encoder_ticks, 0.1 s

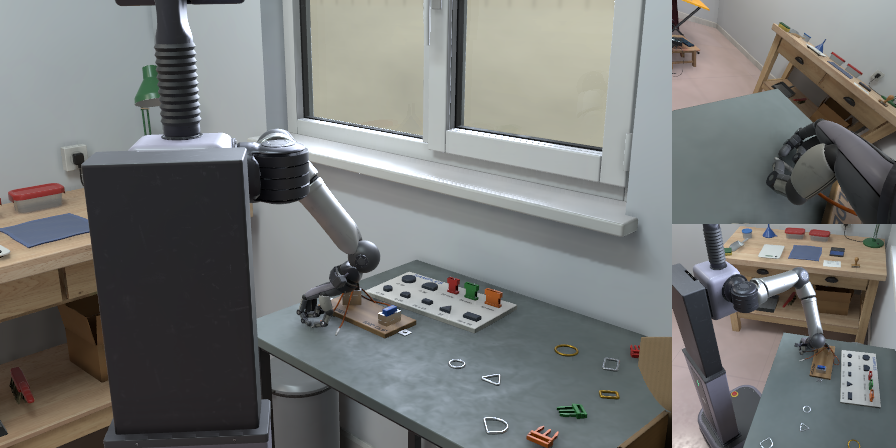R joints 90 -7 -37 105 -74 80 26, 325 -205 0, -26 18 -95, 58 82 0, 1, tips 14 28 90, 16 47 92, 6 37 56, -8 35 49. Torso joints 827. Base. Camera -1234 -214 742, 95 -3 -31, -4 -100 -2
3070,1974,1631,3238,1206,2953,2340,1,14,28,90,16,47,92,6,37,56,-8,35,49,827,0,0,2048

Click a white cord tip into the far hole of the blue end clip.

3070,1974,1631,3238,1206,2953,2340,8,14,24,90,15,54,92,6,36,61,-8,34,53,827,0,0,2048
